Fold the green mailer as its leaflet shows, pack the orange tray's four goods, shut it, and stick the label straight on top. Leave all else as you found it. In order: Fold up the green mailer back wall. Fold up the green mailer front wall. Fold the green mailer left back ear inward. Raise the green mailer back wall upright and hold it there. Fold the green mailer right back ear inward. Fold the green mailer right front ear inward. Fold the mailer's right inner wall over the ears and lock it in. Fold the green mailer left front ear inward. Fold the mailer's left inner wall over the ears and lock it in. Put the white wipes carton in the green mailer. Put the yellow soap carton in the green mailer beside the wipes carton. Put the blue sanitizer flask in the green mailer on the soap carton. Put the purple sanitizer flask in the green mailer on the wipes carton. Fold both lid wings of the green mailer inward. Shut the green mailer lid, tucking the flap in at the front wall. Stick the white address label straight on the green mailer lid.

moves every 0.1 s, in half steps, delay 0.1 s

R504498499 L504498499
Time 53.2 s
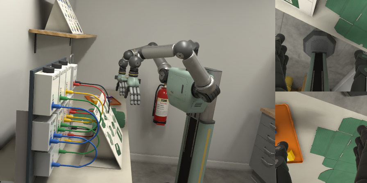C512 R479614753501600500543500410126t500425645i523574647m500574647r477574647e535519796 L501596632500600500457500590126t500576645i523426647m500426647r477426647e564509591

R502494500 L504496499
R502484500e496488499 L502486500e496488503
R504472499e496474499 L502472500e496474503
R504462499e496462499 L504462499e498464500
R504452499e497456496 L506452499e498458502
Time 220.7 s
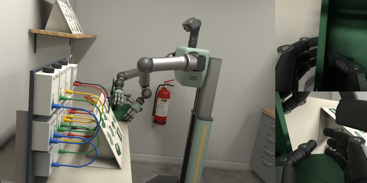C512 R482619671509548413516413454025t500479644i523517647m500522648r477516647e520570796 L496644680445582486485507599003t500512642i523491644m500491644r477492643e518541634

R502472627513480515500m500501499 L486506497498502502500
R508478625526462530500 L470506496
R513482619533456537500t500501500m500499499 L462506493500502502500
R513482621537454537500e489402537 L461506491502504502500
R514484622539454537500e493406532 L460506493
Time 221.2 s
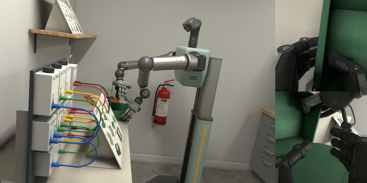C512 R483612705516563424543426448038t500471645i523525646m500527647r477525647e521554816 L492644680445582486487508599003t500512642i523491644m500491644r477491643e518539632

R516484622537454537500t500501500e502418530 L460506493500502502500
R516484622537454537500t500501500m500499500e512426531 L462506495500502502500
R514484622537454539500t500502500 L462506493502502504500
R517486620537454539500t500501500e523438536 L476506494
R516486624539454539500e531428535 L488506495
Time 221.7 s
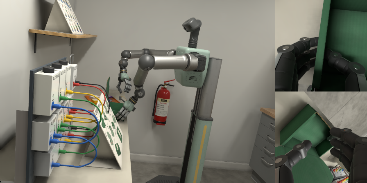C512 R487608743512591460587471460035t500473645i523525646m500526647r477525647e526529830 L482644678444582489492508599003t500512642i523491644m500491644r477491643e519535628

R517486622539454537500e537428539
R519486622539454537500e547432540
R518486622537456539500e559452545
R517488614535458535500
R513494569522474522500
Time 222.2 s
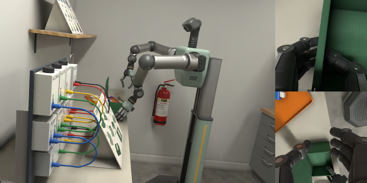C512 R491605774490599490599510494035t500473645i523525646m500525647r477525647e538516840 L481644678444582489492508599003t500512642i523491644m500491644r477491643e519536628

R504498520
hold
hold
hold
hold
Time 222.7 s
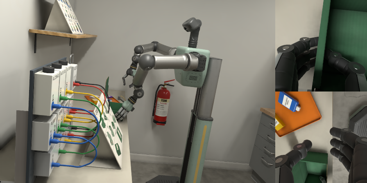C512 R492604783481598498598519507035t500473645i523525646m500525647r477525647e543516844 L481644678444582489492507599003t500512642i523491644m500491644r477491643e519536628

hold
R502498496
hold
hold
hold
R478514518496514502500t500496500i500504500m500504500r500504500 L500504498t500486493i500506498m500506498r500506498
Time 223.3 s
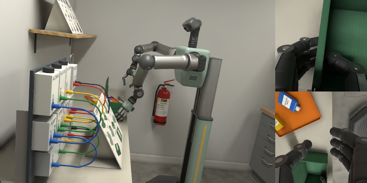C512 R492604783481598498598519507035t500473645i523525646m500525647r477525647e543516844 L481644678444582489492508599003t500512642i523491644m500491644r477491643e519536628

R455528539490528503500t500493500i500508500m500507500r500508500 L502504498t500501500i500501500m500501500r500501500
R446534548490532501500t500490500i500510500m500510500r500510500 L502502500i500499500m500499500r500499500
R446532548492532499500t500488500i500511500m500511500r500511500
R446532546494534498500t500488500i500512500m500512500r500512500 L504500498t500499500i500498500m500499500r500499500
R449530542494532498500t500487500i500512500m500512500r500512500 L506496498t500500499m500499500r500499500
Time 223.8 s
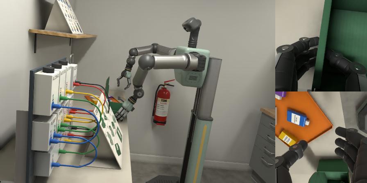C512 R479612794480598496596519480057t500462645i523536646m500536647r477536647e545520846 L481644678443582489492507599007t500515643i523490644m500490644r477490644e519536628

R448530544496532496500t500487500i500512500m500512500r500512500 L516480501t500504500i500495500m500494500r500495500
R448530544499532492500t500490500i500509500m500509500r500509500 L530458504t500511501i500489502m500489502r500487502
R448530544499532492500 L546430508502496498500t500513502i500489502m500489502
R448532544499534490500e451508458 L552410506506488494500t500508502i500491502m500491502r500491502e498448504
R448530544499532490500t500498500 L531408494524462480500t500504501e517438465
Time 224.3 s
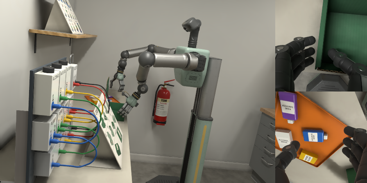C512 R464621806487599498586511450084t500448645i523550647m500550647r477550647e537524841 L489633680445583489489506599027t500524644i523479646m500479646r477478645e519531628

R446528544499532488500 L502414478541436465500r500498501e536442421
R449530542501532486500 L477414462545424459500i500498500e544432419
R451528538501530486500 L462414453543422457500e545438433
R468516526501520492500 L452410450541422457500m500499500e540460447
R489502511 L446406446539420459500e535460461
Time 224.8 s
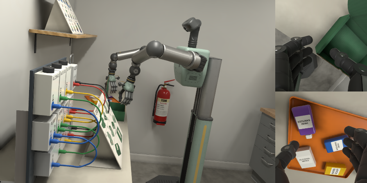C512 R450630817500600499569500428086t500447645i523551646m500551647r477551647e521529823 L486610672479598498433487573033t500526645i523475646m500476646r477475647e528514612

L444404443535418463500e523456484
R506496502 L444408443529418466500e510460503
L463440463518446477500e499478510
L485478487507478491500
L498500498
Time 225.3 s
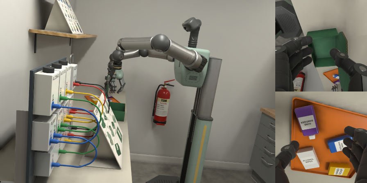C512 R449630818500600500568500427086t500447645i523551646m500551647r477551647e520530820 L473589660502598519401499515033t500526645i523475646m500475646r477475647e534504607

L502500500
hold
hold
L504498498
R506496498 L504498496
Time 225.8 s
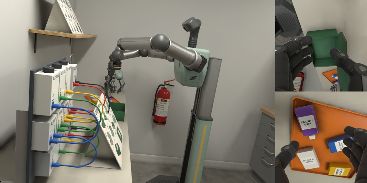C512 R449630818500600500568500427086t500447645i523551646m500551647r477551647e520530821 L473589660502598519401499515033t500526645i523475646m500475646r477475647e534504607

L504498496
hold
hold
hold
B503495506
B509483518
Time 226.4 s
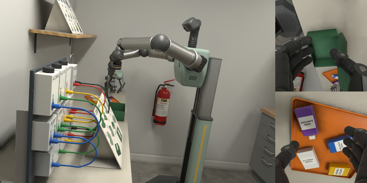C512 R450630818500600500568500427086t500447645i523551646m500551647r477551647e520529821 L474589659502598519401499515033t500526645i523475646m500475646r477475647e534504606

B516469532
B522460542
B524457545
B522461540
B515472528
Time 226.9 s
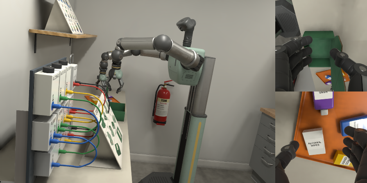C512 R425631813500600500578500437086t500447645i523551646m500551647r477551647e492530824 L470589659500598519400499502033t500526645i523475646m500475646r477475647e538504615

B507487515
hold
hold
hold
hold
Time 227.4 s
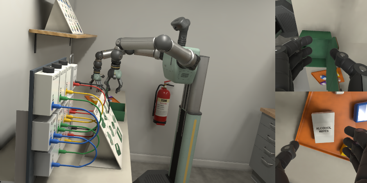C512 R419629809499600500580501440086t500447645i523551646m500551647r477551647e487529825 L471589656498598519400499498033t500526645i523475646m500475646r477475647e540504615

hold
hold
hold
hold
hold
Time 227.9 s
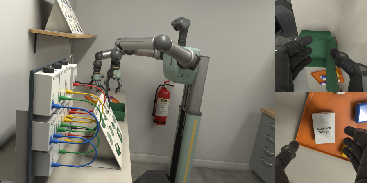C512 R418630810500600500580500440086t500447645i523551646m500551647r477551647e487529825 L470589658499598519400499498033t500526645i523475646m500475646r477475647e539504616

R512522495t500502500i500499500m500499500
R516550494t500506500i500495500m500496500r500496500
R513558497
R506550500t500504500i500495500m500496500r500496500
R504544499i500495500m500495500r500496500
